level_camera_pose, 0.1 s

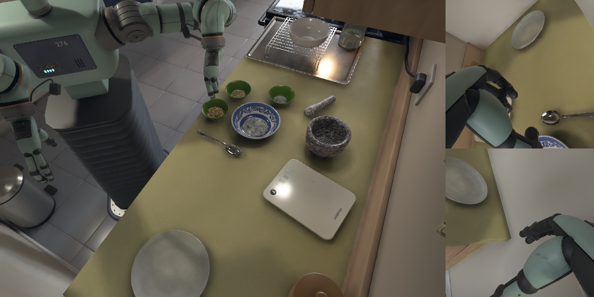R -434 536 367, 0 100 0, 22 0 -98, 81, tips 13 -10 103, 18 89 104, 3 90 105. L -52 555 608, 7 100 5, 4 -6 100, 29, tips 13 -10 92, 13 -66 92, 5 -37 62. Camera 771, -4 81 58, 100 5 0
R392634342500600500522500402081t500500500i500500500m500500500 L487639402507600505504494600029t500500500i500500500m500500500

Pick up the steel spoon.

R391634342500600500522500402081 L486645402511599506518492598015t501490499i501511500
